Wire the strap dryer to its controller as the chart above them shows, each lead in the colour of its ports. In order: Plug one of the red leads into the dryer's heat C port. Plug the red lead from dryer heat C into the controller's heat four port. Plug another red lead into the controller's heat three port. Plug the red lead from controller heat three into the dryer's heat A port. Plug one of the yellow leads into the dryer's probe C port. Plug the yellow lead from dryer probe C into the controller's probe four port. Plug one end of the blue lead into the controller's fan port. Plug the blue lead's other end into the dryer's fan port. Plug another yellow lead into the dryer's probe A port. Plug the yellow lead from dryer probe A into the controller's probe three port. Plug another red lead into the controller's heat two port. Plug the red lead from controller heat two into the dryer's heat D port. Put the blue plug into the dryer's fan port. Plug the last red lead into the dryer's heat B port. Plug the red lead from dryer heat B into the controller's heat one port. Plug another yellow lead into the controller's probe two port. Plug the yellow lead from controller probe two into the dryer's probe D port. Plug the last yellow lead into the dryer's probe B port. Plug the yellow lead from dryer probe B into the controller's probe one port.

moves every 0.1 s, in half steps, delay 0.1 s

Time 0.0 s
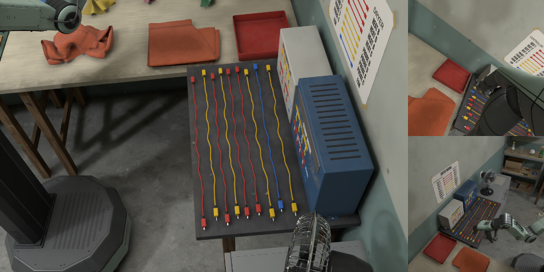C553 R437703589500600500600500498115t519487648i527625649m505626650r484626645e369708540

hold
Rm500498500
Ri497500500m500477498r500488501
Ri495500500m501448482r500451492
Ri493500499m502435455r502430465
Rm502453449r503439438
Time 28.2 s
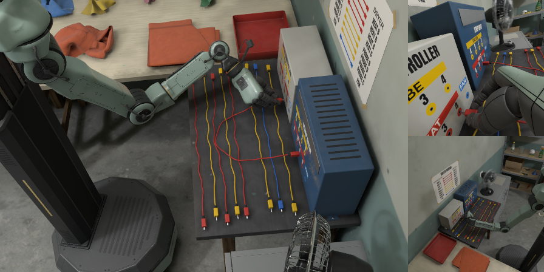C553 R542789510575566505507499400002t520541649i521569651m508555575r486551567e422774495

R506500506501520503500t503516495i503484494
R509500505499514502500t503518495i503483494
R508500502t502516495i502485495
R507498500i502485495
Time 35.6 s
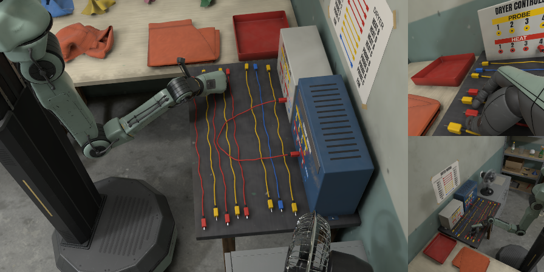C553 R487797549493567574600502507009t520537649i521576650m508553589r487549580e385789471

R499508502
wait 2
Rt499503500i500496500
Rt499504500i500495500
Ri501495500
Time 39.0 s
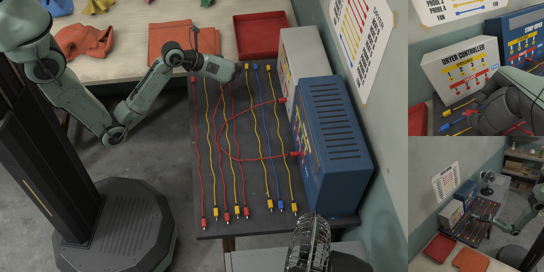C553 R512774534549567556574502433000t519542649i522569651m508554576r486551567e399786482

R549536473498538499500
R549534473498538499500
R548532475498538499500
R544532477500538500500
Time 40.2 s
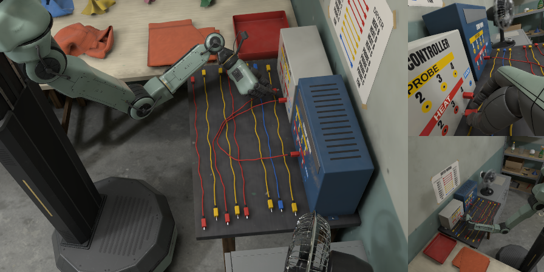C553 R540789521574567505507500400000t520542649i523569651m508554576r486551567e424771501

R507502500500500500500t503510497i501489496
hold
R500498500i502490497
Rt501511497
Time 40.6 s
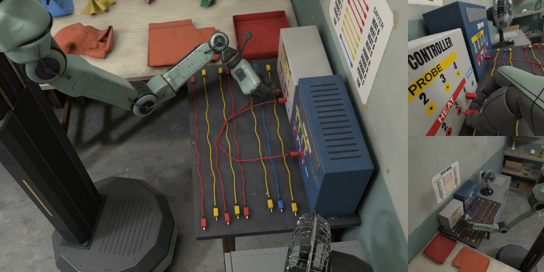C553 R542789521574567505507500400002t521541649i522569651m508554576r486551567e424771501

hold
R500500500500502500500t501512497i501488496
R503500502501510498500t502515496i502484495
R508500502500516496500t502515495
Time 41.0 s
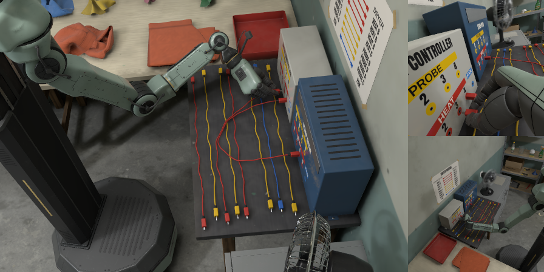C553 R542789521574567505506500400002t521541649i522569651m508554576r486551567e425770501

R511502502499512497500
R509500501i503484494
R506500501
R506500501
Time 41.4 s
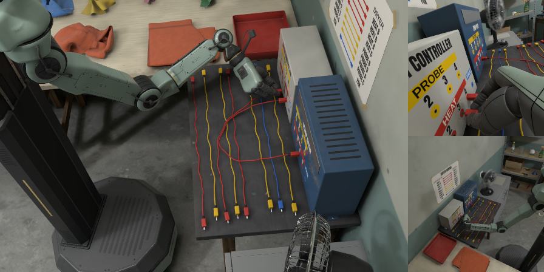C553 R544789521576565499498500400001t520541649i522569651m508554576r486551567e428767504

R507500500t502518494i503481493
R509500501t502521493i503478492
Rt503524492i504476490
Rt504526490i505473488
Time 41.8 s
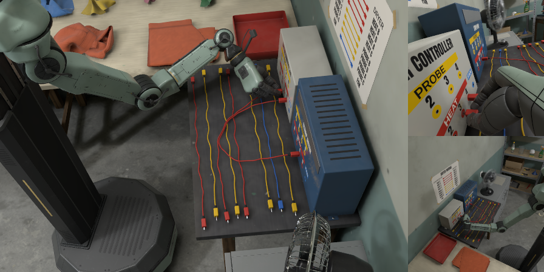C553 R544789521576565498498500400000t519542649i521569651m508554576r486551567e429766505

Rt505528489i506470486
Rt505530488i505469485
R505502503501500498500i505469486
R505506503502500492500
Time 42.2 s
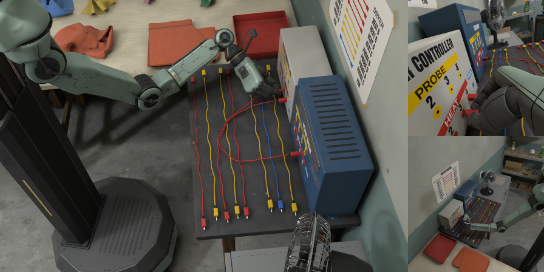C553 R544789521576565498498500400000t519542649i522568651m508554576r486551567e429766505

R509508505501500487500
R510508506
R511504504500498496500
hold
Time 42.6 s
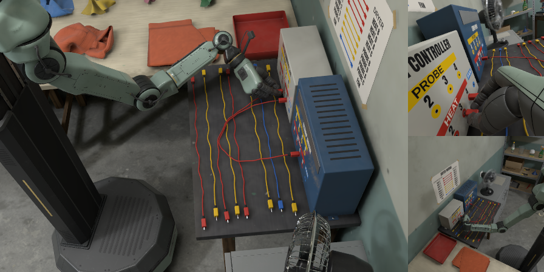C553 R545790522580560498497501400000t519543648i522569651m508554576r486551567e428767504

hold
R516502505501500503500
R519500507500500504500
R519500507500498504500
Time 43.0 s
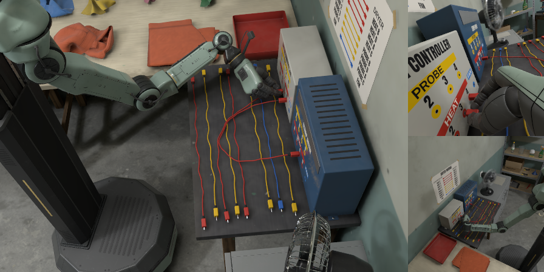C553 R545789522579561498497501400000t518543648i522569651m508554576r486551567e429766505

R520504505t507528489
Rt504529489
hold
hold
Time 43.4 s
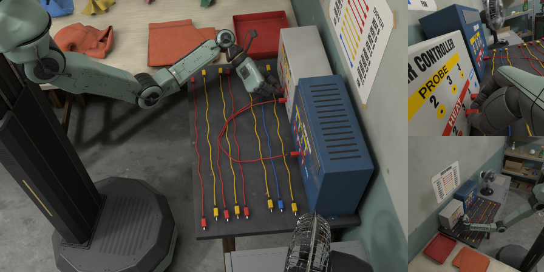C553 R546789522578562498497500400000t519543648i522569651m508554576r486551567e430765505

R511506502t504526490i505472488m500500501r500500501
R509506501t503513495i503485494m500498504r500498505
R507506500t501499499i500500498m500500507r500497509
R505504499t501494500i499506499m500499508r500500508
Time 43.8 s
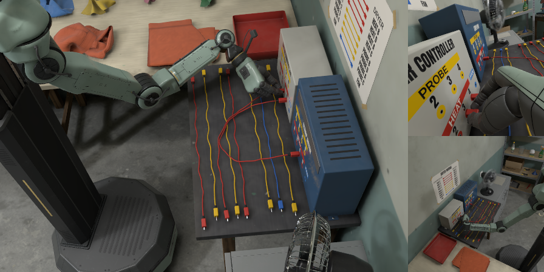C553 R546789522578562498497501400000t519543648i522570651m508553578r486550570e430766505

R503502499t501493501i499506500r500499507
R497498498t501494501i499506500m500500503r500499505
R490486497t500497500i499502500m500500503
R487472494500498500500t500500499
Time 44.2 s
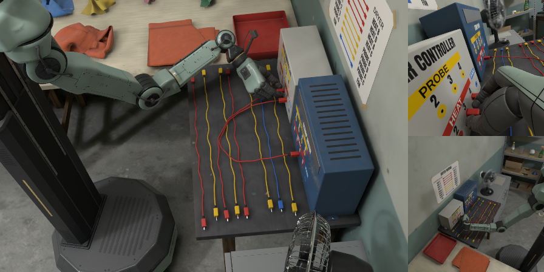C553 R546789521578562499498501400010t520536649i521576650m508553585r486548579e429767504

R488466488500492507500t500501500i500499500m499500503
R488468481500482516500
R488470474498478522500m500500502
R487468467498476527500
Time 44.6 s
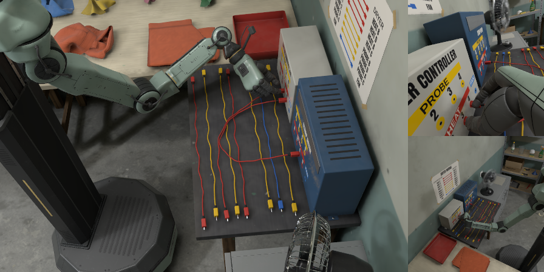C553 R543782519572569506507501400009t519537649i521576650m508553588r486548580e427770500

R487470459496474526500
R486476454494474525500
R487480448493474526500
R487484443492474525500
